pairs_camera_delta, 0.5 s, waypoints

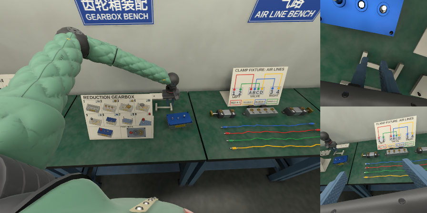R 656 68 231, -17 -29 94, 98 -15 12, 110. L 71 -19 924, 0 68 73, -99 8 -8, 24. Base. Head 16 47. Camera 1592, 0 -68 -74

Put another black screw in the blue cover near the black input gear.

R: position x=+1 y=+0 z=+1 | L: position x=-57 y=-13 z=+12 rotation rx=+0.2 ry=-28.4 rz=-30.6 grip=+1 | base forward=+0 left=+0 turn_left=+0.0 | head pan=-0.1 tilt=+0.0
